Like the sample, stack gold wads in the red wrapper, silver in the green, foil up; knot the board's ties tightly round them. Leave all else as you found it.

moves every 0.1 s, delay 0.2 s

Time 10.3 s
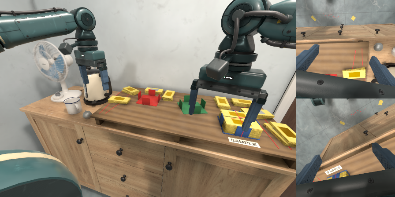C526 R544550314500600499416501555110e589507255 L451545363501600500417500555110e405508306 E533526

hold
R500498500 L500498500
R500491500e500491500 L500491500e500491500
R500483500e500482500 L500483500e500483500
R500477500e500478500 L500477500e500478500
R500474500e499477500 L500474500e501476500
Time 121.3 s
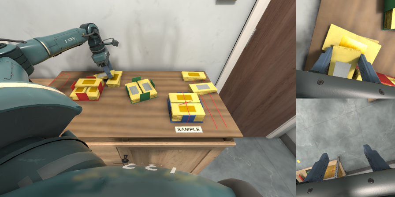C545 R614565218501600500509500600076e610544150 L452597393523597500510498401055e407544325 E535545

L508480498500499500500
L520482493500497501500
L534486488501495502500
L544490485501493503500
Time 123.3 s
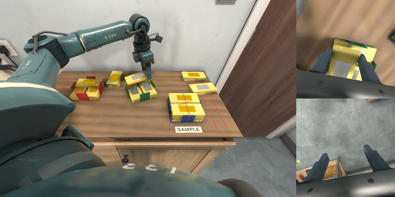C545 R614565218501600500509500600076e610544150 L500588376513599506537500407055e427543338 E535545

L497510501500500501500
L498513501499500504500
L500515501497500507500
L500514501496500509500
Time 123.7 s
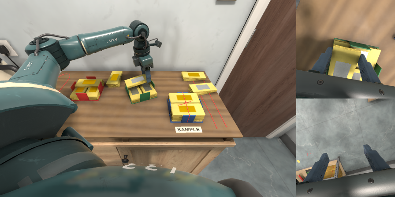C545 R615565218501600500509500600076e610544150 L500593377512599504536500407055e427545338 E535545

L500510501497500508500
L500505501
L500502500500500501511
hold
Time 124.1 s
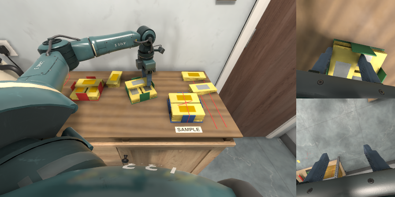C545 R614565217501600500509500600076e610544150 L500598377501600500536499407055e433546340 E535545

L500500500
hold
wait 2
L500487500
L499475500500501500510
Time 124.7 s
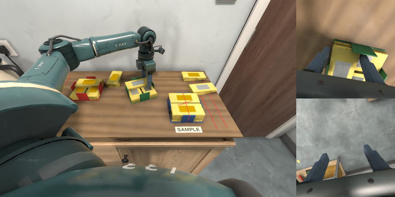C545 R614565218501600500509500600076e610544150 L500599377501600500536500407066e434546340 E535545

L493474500500509500500
L485480500500519500500
L478487500500527500500
L474492500500533500500
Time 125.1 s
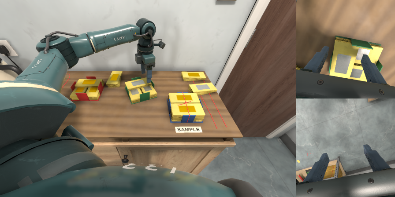C545 R614565218501600500509500600076e610544150 L498591377501600500531500405076e433544340 E535545

L473496500499535500500
L473497500499535500500
L472498500500535500500
L472499500500535500500
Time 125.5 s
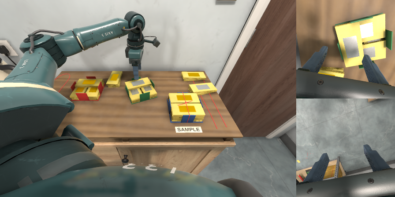C545 R614565218501600500509500600076e610544150 L488586377501600500485500401076e425542337 E535545

L473500500500536501500
L473502501500536501500
L473503500499535500500
L473504500499535500500
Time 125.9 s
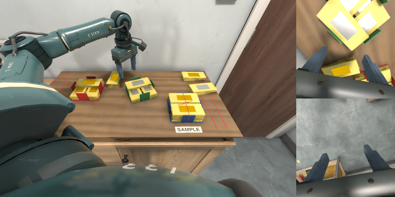C545 R614565218501600500509500600076e610544150 L476586377500600500436501423076e416542332 E535545

L472505500500535500500
L473505501500535500500
L474505500500534500500
L477505500500530500500
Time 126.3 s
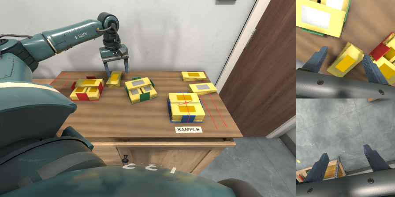C545 R614565218500600500509500600076e610544150 L464588377500600500406501466076e408542327 E535545

L486503500500518500500
hold
L500500500500501501500
hold
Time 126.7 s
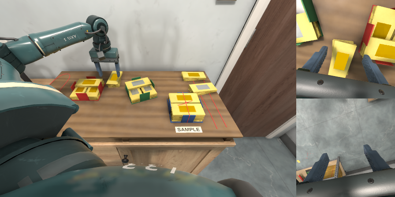C545 R615565218501600500509500600076e610544150 L454589378501600500400501506076e403542322 E535545

L500502500500500500497
L500508502
L501515503499500500497
L502520504
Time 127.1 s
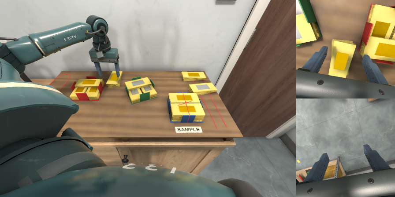C545 R614565218501600500509500600076e610544150 L454590378500600501400500507073e403542323 E535545

L502522503499500500500
L501520502
L500515501
L500508500
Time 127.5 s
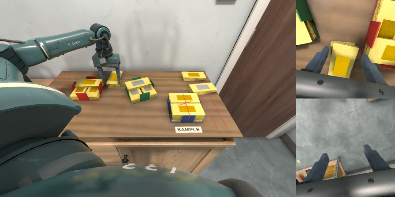C545 R614565218501600500509500600076e610544150 L455598379500600499400500507070e405543324 E535545

L500504500500500500497
hold
L500500500500500500497
hold
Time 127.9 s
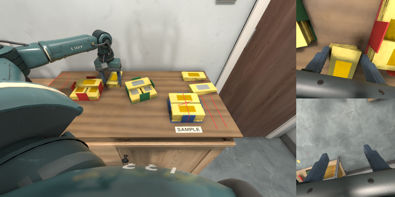C545 R614565218501600500509500600076e610544150 L455602379500600499400500507067e405544324 E535545

L500500500500500500497
hold
L500500500500500500497
hold
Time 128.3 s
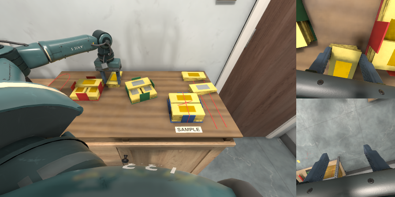C545 R614565218501600500509500600076e610544150 L455602379500600499400500507061e405544324 E535545

L500500500500500500497
hold
L500498500500500500497
L500486500
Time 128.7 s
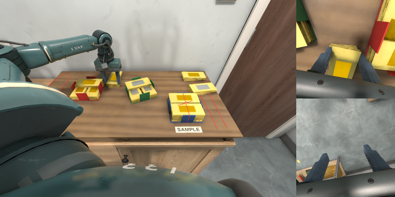C545 R614565218501600500509500600076e610544150 L455602379500600499400500507057e405544324 E535545

L500474500500499500497
L498467498500497500497
L496468496500492500497
L493478492499480500497
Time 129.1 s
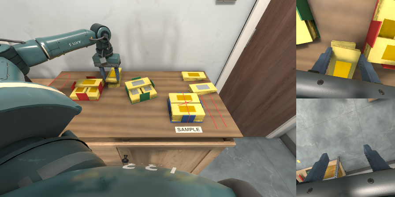C545 R614565218501600500509500600076e610544150 L455595379500600499400500506055e405543324 E535545

L491489489498470500500
L489495488497465499497
L488497487497465499500
L488497486498465499500
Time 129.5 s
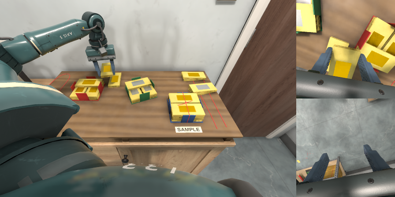C545 R614565218501600500509500600076e610544150 L451586375501600497404500473055e402541321 E535545

L488498486498464499500
L488500487498464498500
L488501488498465498500e485498482
L488502488498465498500e486500481
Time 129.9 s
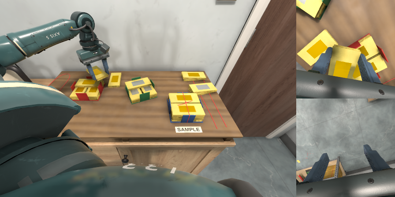C545 R614565218501600500509500600076e610544150 L446585369506600495432500427055e397540315 E535545

Re500502501 L489502487499465497500e486501479
L489502488500466497500e486499479
L490502490500470498500e489499481
L494502494499482499500
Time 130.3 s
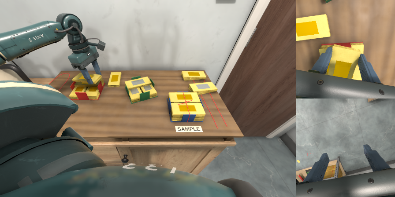C545 R614564217501600500509500600076e610543150 L442585365511599497471500404055e391539307 E535545

hold
L500500500500499500500
hold
hold
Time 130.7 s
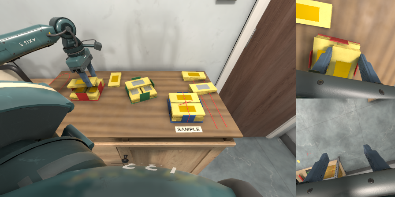C545 R614565218500600500509500600076e610543150 L439587362514599500500500400055e388539301 E535545

L499505495
L498510490500501500500
L498511492
L498510497
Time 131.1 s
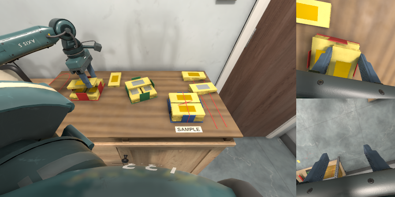C545 R614565217501600500509500600076e610543150 L439588360514599500500500400055e387539300 E535545

L498511499500500501500
L498512499500500502500
L499511499500500504500
L500511500500500505500
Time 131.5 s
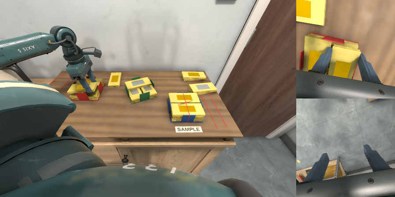C545 R614565218501600500509500600076e610543150 L438593359513599500499500400055e386539298 E535545

L500508500500500504500
L500503500500500502511
L500501499
hold
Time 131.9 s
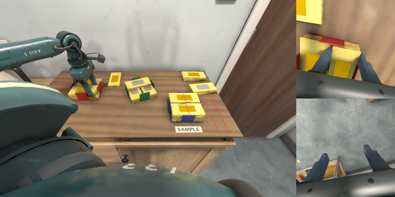C545 R614565218501600500509500600076e610544150 L438597359507600500499500400056e387538300 E535545

hold
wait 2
L501488500
L502477502500502500510
L506477506500511500500
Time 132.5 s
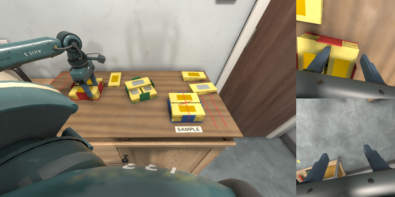C545 R614565218501600500509500600076e610544150 L438597359507600500499500400066e387538300 E535545

L509484510500522501500
L512492514500530501500
L514496516500534501500
L515498517500534502500
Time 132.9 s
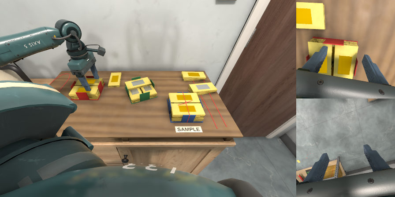C545 R614565218501600500509500600076e610544150 L439589360507600500488500401076e389539304 E535545

L515500517501534502500
L515501516501535501500
L514501516501535501500
L515503517501535500500
